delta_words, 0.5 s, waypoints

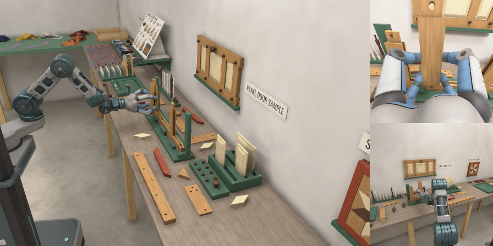R -168 718 1535, 90 10 42, 25 67 -70, 57, tips 0 -38 155, 39 0 156, 0 38 156, -38 0 156. Base. Camera 888, 1 49 87, 100 -2 0

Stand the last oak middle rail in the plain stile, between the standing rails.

R right 41 down 20 away 3 tipaway 5 cw 3 tipright 4 close 15t500531486i454500474m500453473r545500474 B500500500
